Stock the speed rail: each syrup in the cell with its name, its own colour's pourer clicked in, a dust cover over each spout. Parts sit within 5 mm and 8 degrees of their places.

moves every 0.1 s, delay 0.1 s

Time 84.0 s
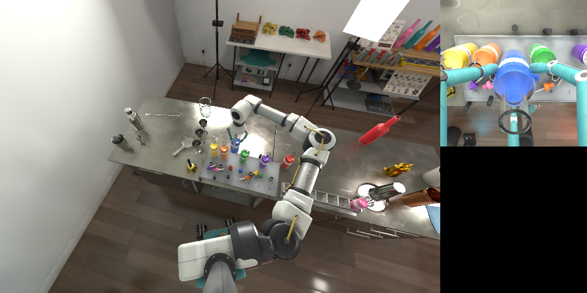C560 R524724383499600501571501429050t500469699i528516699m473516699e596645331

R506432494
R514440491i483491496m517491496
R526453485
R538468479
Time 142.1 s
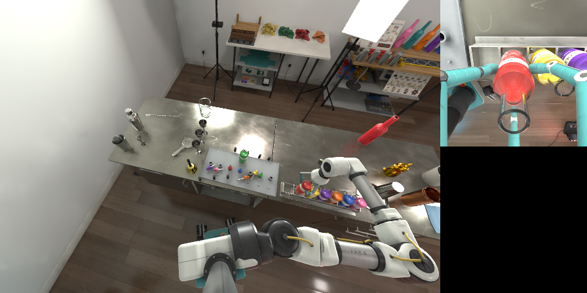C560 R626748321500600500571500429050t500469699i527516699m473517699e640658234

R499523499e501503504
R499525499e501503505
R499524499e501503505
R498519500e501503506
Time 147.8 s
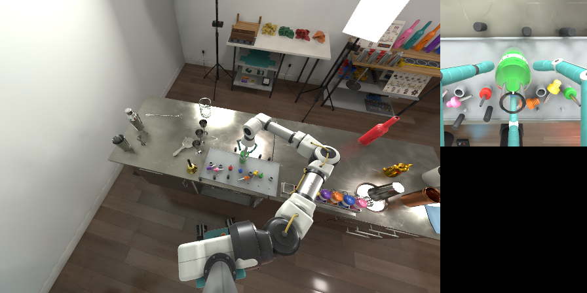C560 R541756379499600500570500429066t500461699i534520699m466520700e608665323

hold
hold
hold
R499499498
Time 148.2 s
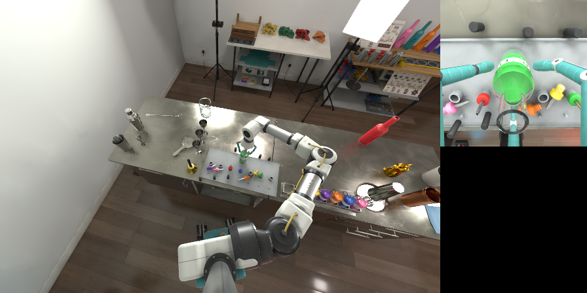C560 R541761379500600500570500429066t500461699i534520699m466520700e608666324

hold
Rt500505500i496498500m504497500
hold
Rt500505500i496497500m505497500
Rt500505500i496497500m505498500
Ri496497500m505498500
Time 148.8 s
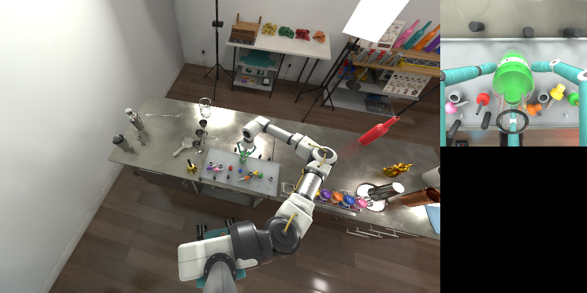C560 R541761379500600500570500429057t500465699i531518699m469517700e608667324

Rt500499500i496498500m505497500
Rt500502499m503498499
Rt500508499i491495498m509494498
Rt500513497i485492496m514492496
Rt500514497i484491495m516491495
R499492499
R500481498
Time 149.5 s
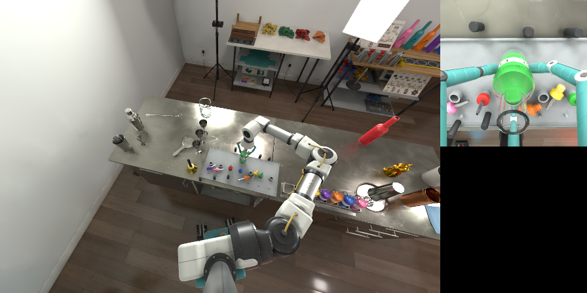C560 R541761379500600500570500429050t500468699i527516699m473516700e608667323

R500465498m516490496
R500448498e506479497
R503439495
R509440490
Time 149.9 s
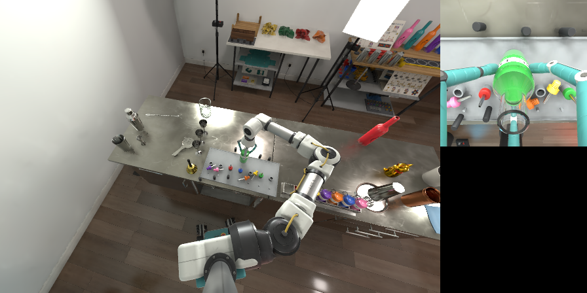C560 R542753378500600500570500429050t500468699i527516699m473516700e609663322

R519450482
R530463474
R539476467
R546487462
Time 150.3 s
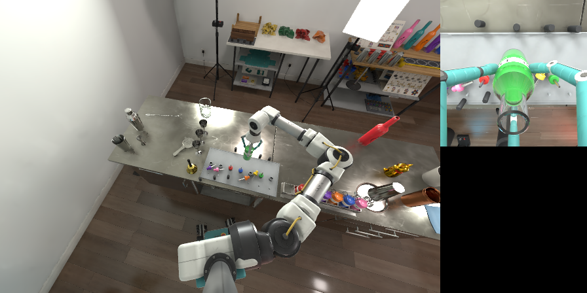C560 R547736374499600500570500429050t500468699i527516699m473516700e616657317

R549495459
R550500458
R550501457
R550501457
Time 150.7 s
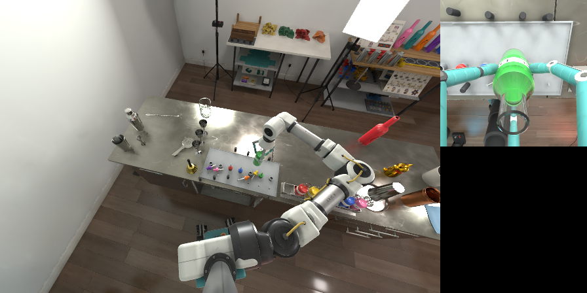C560 R563734362499600500570501429050t500468699i527516699m473516700e628656300

R551500457500499499500
R551501457
R551501458
R550501458
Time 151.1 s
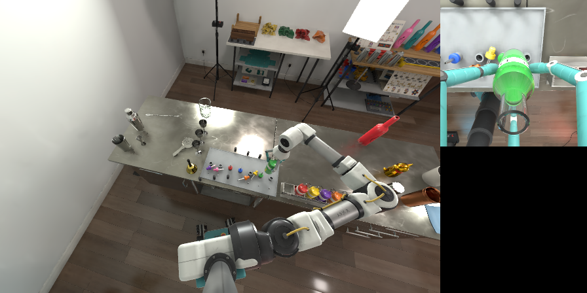C560 R581735348500600501571501429050t500468699i527516699m473516700e637656279

R550500458
R550500458
R546502460t500512498i485490496m516489495
R539505466
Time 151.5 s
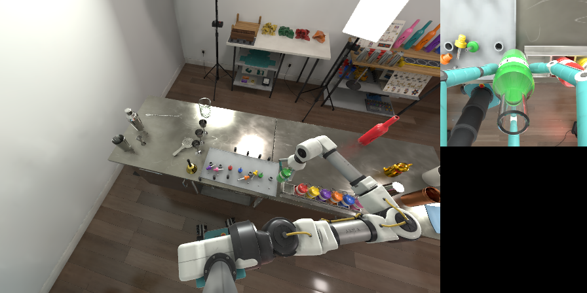C560 R598736334500600500571500429050t500468699i527516699m473516700e641655257

R529510475
R518516484
R509516491e500509488
hold
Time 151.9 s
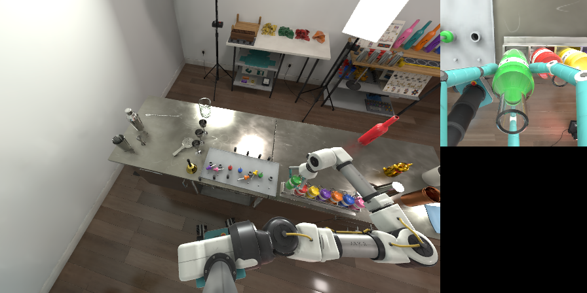C560 R609740326500600500571500429050t500468699i527516699m473516700e641653244

hold
hold
R498497499
hold
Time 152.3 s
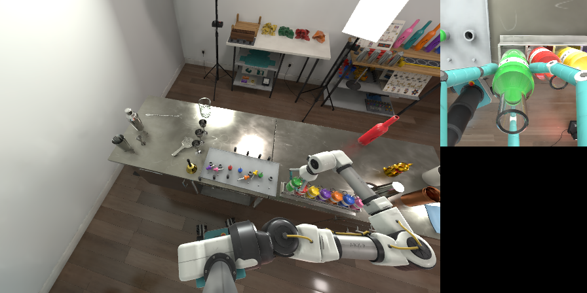C560 R610743324500600500571500429050t500468699i527515699m473516700e641656242

hold
hold
R498497500
hold
R498497500
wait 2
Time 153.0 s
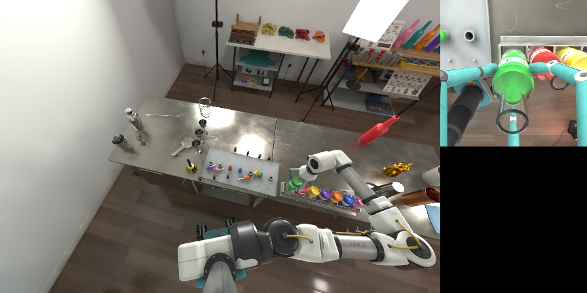C560 R610743325500600500571500429050t500468699i527515699m473516700e641656242

R498502500
R499508500500500501500
R499512500
R499514499
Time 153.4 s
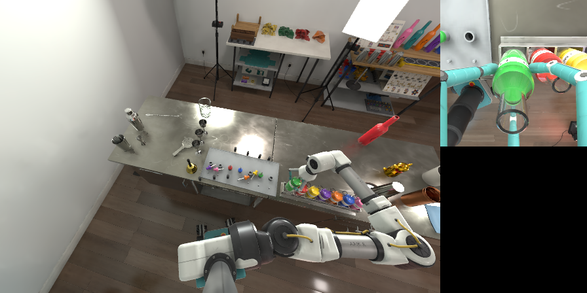C560 R610745325499600500571500429050t500468699i527515699m473515700e641656243

R498517499
R498521498
R499525499
R499525499
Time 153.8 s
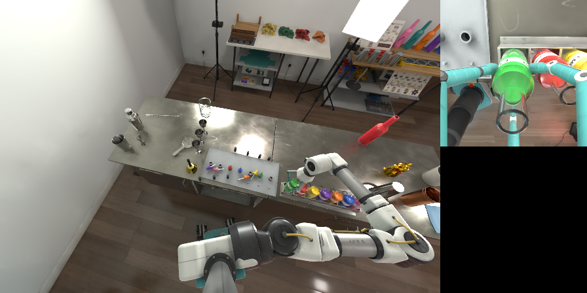C560 R610752325499600500571500429050t500468699i527515699m473515700e641655245

R499521499
R498515499e501503504
R499508498e501503502
Re501502500
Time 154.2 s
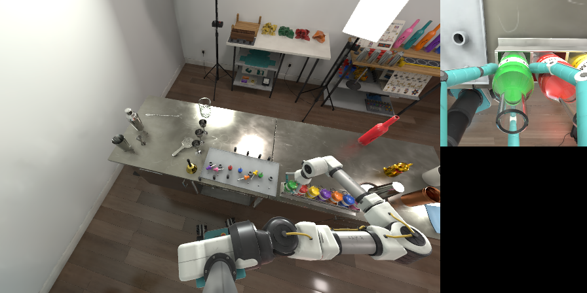C560 R610760325499600500571500429050t500468699i527515699m473515700e641655247

hold
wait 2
R498497499t500509498i489492497m512492497
R498496499t500503499i496497499m504497499
R498495499t500499500i501500500m499500500
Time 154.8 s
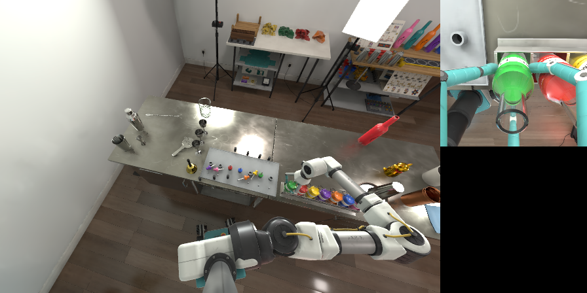C560 R610761325499600500571500429050t500468699i528515699m473515700e641656248

R499493499t500499500i501501500m499501500
R499488499t500499500i501501500m498501500
R499481498t500498500i502502500m498501500
R499467499t500495500i505503500m495503500
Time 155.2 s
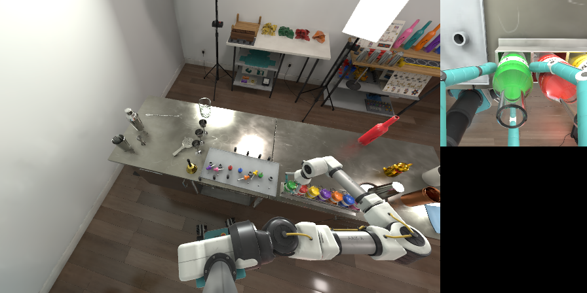C560 R610759325499600500571501429055t500466699i529516700m471516700e641656247

R499453499t500494500i505503500m495503500e500501486
R498442499t500497500e499503487
R496439499t500499500
R490448501499501500500
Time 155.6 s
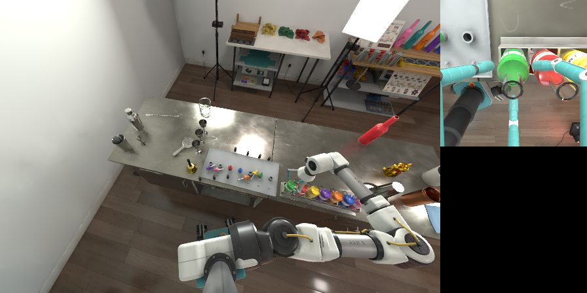C560 R610746325499600500571501429066t500460699i534519700m466519700e641656243

R482461504499503500500i500501500
R469479509499506500500
R456494513500510500500
R445507515500513500500
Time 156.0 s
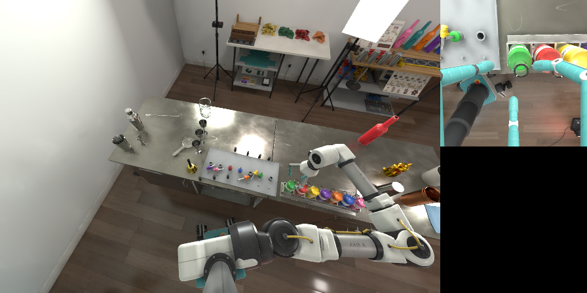C560 R606732327499600500569501427066t500460699i534520700m466519700e641656246

R439513517500516500500
R435516518500517500500
R434517518500517500500
R434517518500517500500
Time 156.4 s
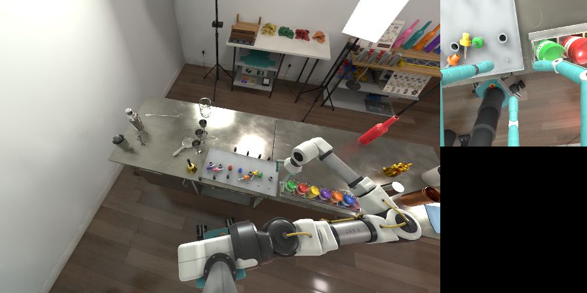C560 R587735332499600500555500417066t500460699i534520700m466519700e641656263

R434517518500517500500
R434517518500517500500e477504568
R434517517500517500500e471506566
R435517517500517500500e468506563
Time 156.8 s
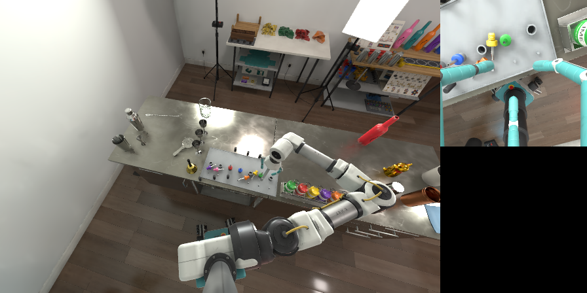C560 R565742339500600499538500407066t500460699i534520700m466519700e635658287

R434517517501517500500e463508561
R435517517501517500500
R434516517501517500500
R434517517501518500500
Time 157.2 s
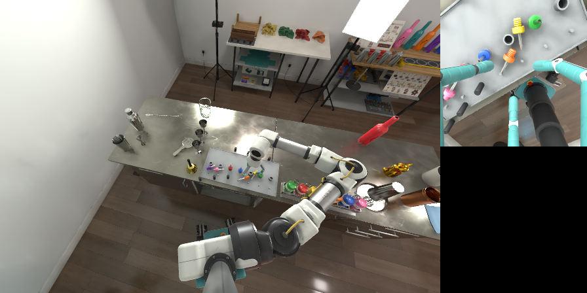C560 R544748345500600500519499402066t500460699i534520700m466519700e622660309

R434517517501518500500
R435517518501517500500
R435517518501517501500e446512538
R435517517500517501500
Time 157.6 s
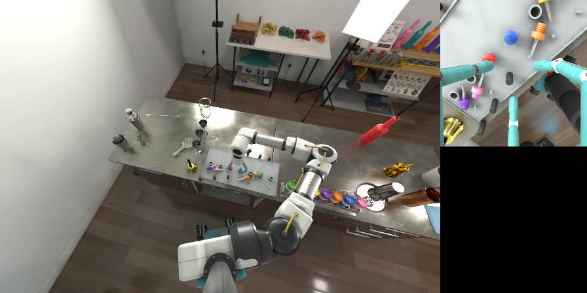C560 R522754351501600500498500400066t500460699i534520700m466519700e604665327

R436517517500517501500
R442517515501515500500
R451519513501513500500
R466522508
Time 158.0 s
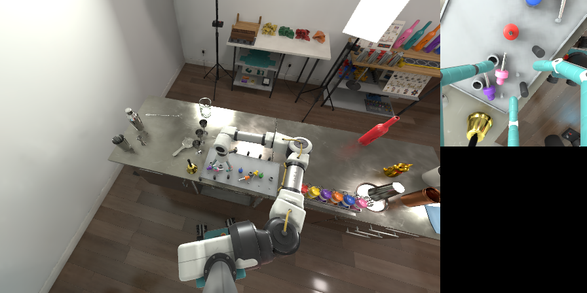C560 R501760357501600499479499402066t500460699i534520700m466519700e585669338

R479524504501505501500
R490518501
hold
hold
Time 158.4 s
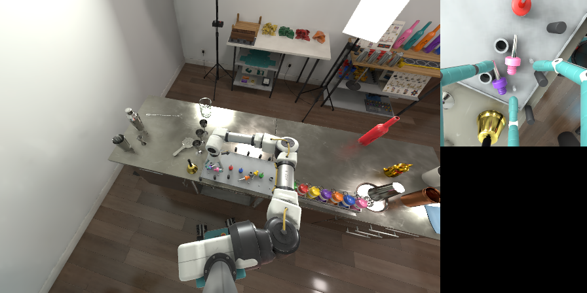C560 R493768360501600499471500404066t500460699i534520700m466519700e577674340

hold
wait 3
R500499498
hold
hold
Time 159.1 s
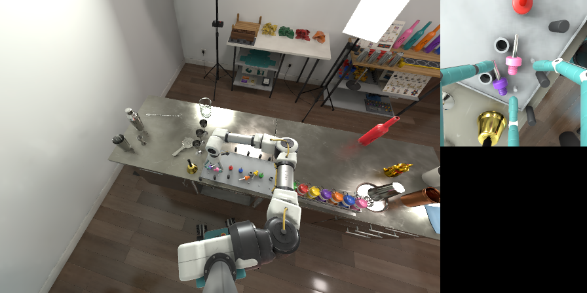C560 R492768360500600500471500404066t500460699i534520700m466519700e576675340

hold
Rt500503500i498498500m503499500
Rt500508500i493496500m505497500
Rt500510500i496497500
Rt500505500i496498500m505497500
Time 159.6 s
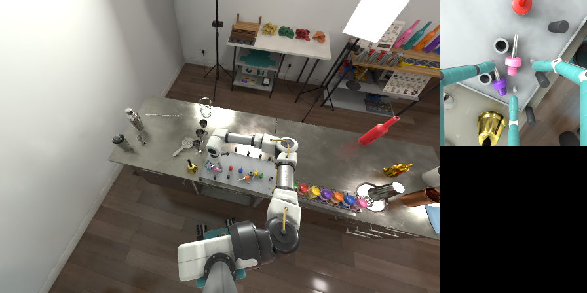C560 R493768360500600500471500404061t500463699i532518700m468518700e576675340

Rm502499500
Rt500504499i492496498m508496498
Rt500502500i498499500m503499500
Rt500502500i498498500m503498500
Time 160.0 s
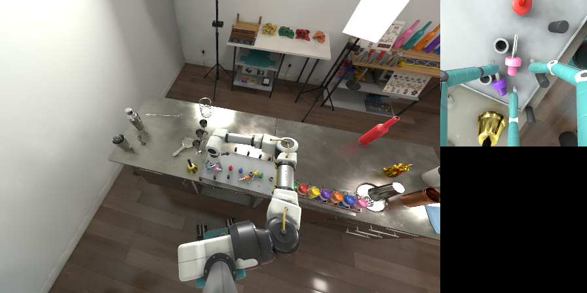C560 R493768360500600500471500404049t500470699i527516699m473515700e576675340

R499501499t500499501i501501501m498501501
R499509499
R499518499
R499525498
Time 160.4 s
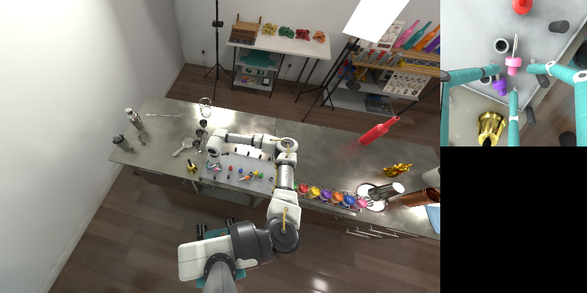C560 R492769360500600500471500404046t500471700i525515699m475515700e576675340

R499527499
R499524499
R500519498
R500511499
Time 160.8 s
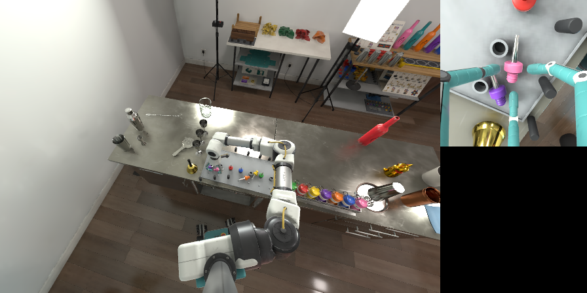C560 R492778360500600500471500404046t500471700i525515699m474515700e575680339

hold
hold
hold
hold
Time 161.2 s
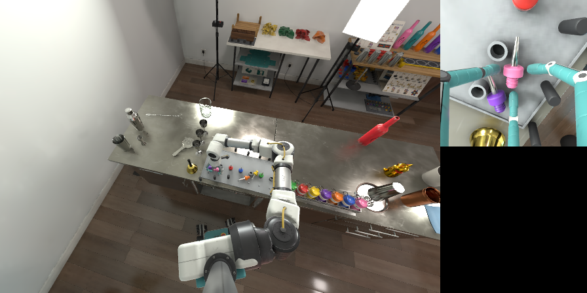C560 R493781360500600500471500404046t500471700i525515699m474515700e574681339

Rt500502501i498498501
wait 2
Rt500502501i498499501
Ri498499501
Rt500503501i498499501
Rt500504500i497499500
Rt500504500i497498500
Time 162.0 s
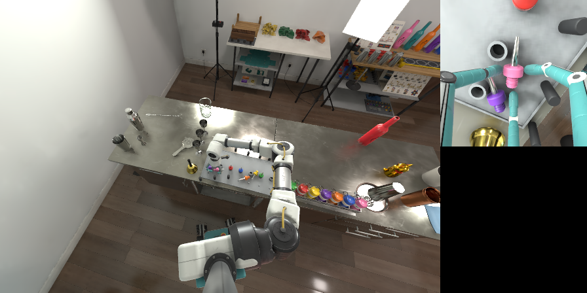C560 R493781360500600500471500404040t500475702i522512701m474515700e574681339

Rt500505500i497498500
Rt500505499i497498500
Rt500506499i496497500
hold
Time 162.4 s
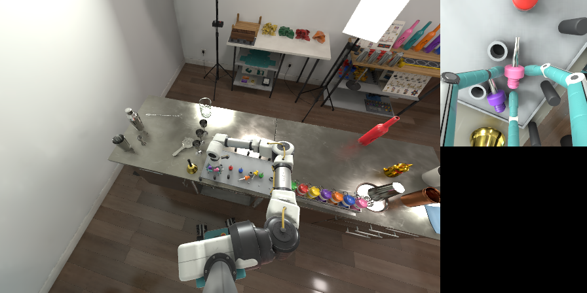C560 R493781360500600500471500404037t500479702i520513702m474515700e574681339

Rt500503499i496495499
hold
R499496499
R499491499
R500479498
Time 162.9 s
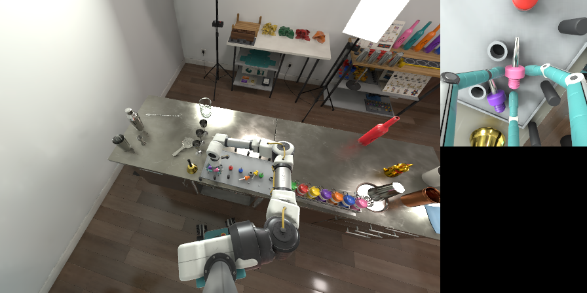C560 R493781360500600500471500404036t500480701i520513702m474515700e574681339

R503466497
R510455495
R520448491e527471496
R532450486
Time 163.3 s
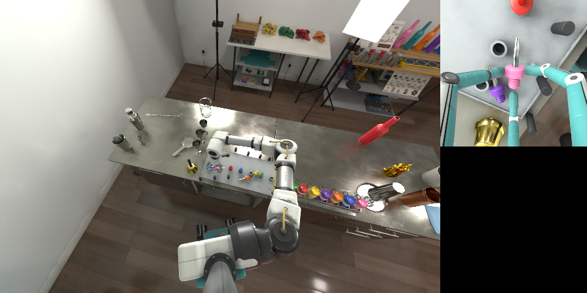C560 R494772359500600500471500404036t500480701i520513702m474515700e578677339

R543457482
R552467479
R557475477
R559481476499499499500
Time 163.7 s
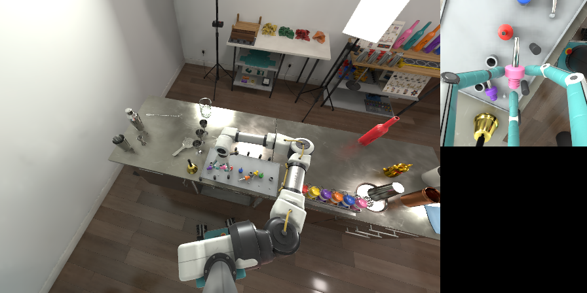C560 R507757354500600501471500404036t500480701i520513702m474515700e592668335

R560483475
R560483475
R560483475
R560483475
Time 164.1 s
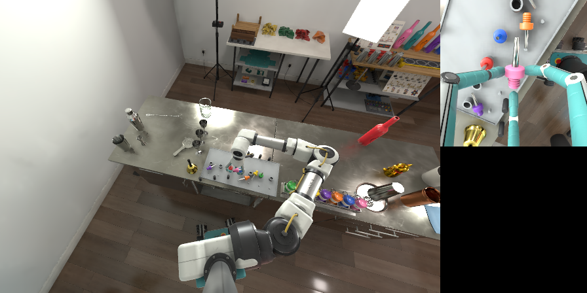C560 R527751347500600500472500404036t500480701i520513702m474515700e611664322

R560483475
R560483475500499499500
R560483475
R560483475
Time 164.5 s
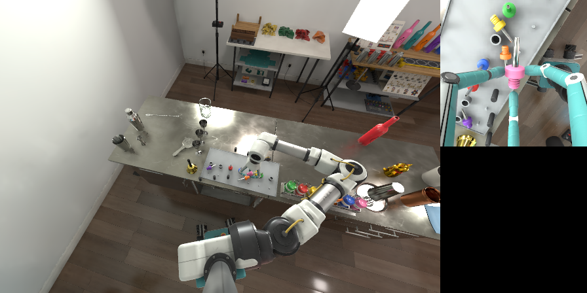C560 R547746339500600500472500404036t500480701i520513702m474515700e627661303

R559483475
R559483476
R560483476
R559483476
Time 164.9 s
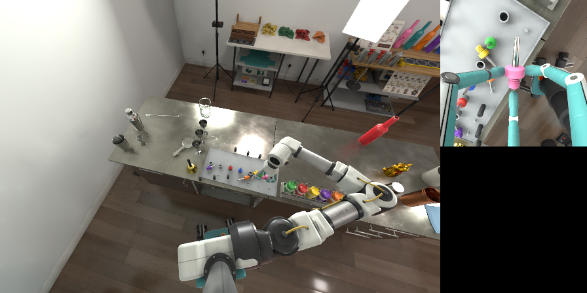C560 R568741331500600501473501404036t500480701i520513702m474515700e638657279

R559483475500499500500e510498423
R553485477e505502432
R543487481
R529491487
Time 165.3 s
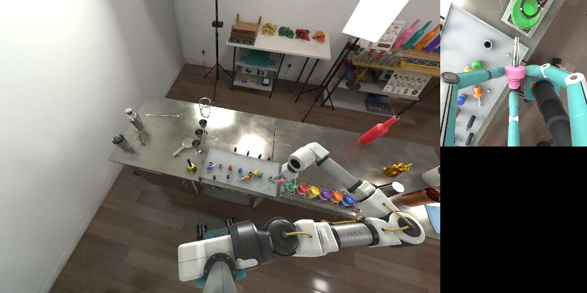C560 R587735324500600501474501404036t500480701i520513702m474515700e642655254

R515495493
hold
hold
hold
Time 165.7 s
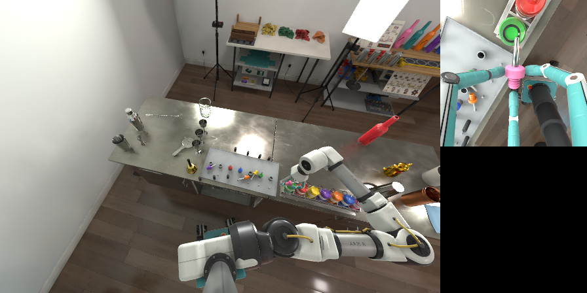C560 R595733321500600501474501403036t500480701i520513702m474515700e641656245

R499499499500500499500
hold
R498503501499500501500
R498510505498500504500
R500517506497500508500
